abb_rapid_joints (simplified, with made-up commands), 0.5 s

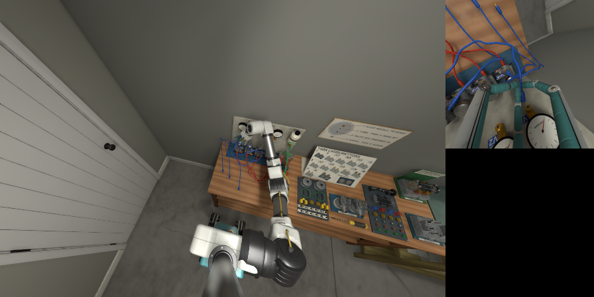R joints 54 6 -29 69 -142 94 173, 693 54 224, 24 30 -92, 76 54 37, 1, tips 0 -4 200, 5 9 201, -7 -1 199. Torso joints 534. Base. Camera 42 12 1183, 49 13 -86, 25 -97 0
MoveAbsJ [53.9,5.6,-28.6,69.0,-142.5,94.2,172.6], v10, fine, tool0;
g_MoveTo 1.2;
Set_thumb [0.0,-4.4,199.9];
Set_index [5.1,8.5,200.6];
Set_middle [-6.5,-1.4,199.2];
Set_torso [534.2];
Set_base [0.0,0.0,0.0];

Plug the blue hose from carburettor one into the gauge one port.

MoveAbsJ [55.5,4.1,-28.6,64.9,-143.0,92.6,171.4], v40, fine, tool0;
g_MoveTo 44.3;
Set_thumb [0.0,22.4,187.2];
Set_index [-28.1,-16.2,180.7];
Set_middle [26.2,-15.1,181.4];
